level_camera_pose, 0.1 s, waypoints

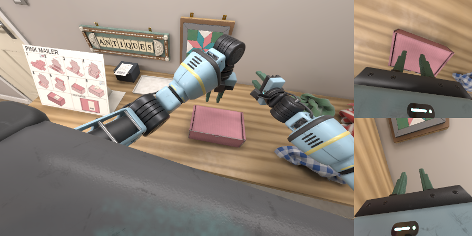R 358 385 499, -7 13 99, -1 -99 13, 34. L 152 419 404, -1 100 -1, 99 1 -10, 34. Base. Head 18 54. Camera 577, 0 81 59, 100 0 0
R589596375493513599499401513034 L538605351499600499599501490034 B500500500 E500500

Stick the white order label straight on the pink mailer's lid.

L537605351499600500599501490034 B501529557 E498498
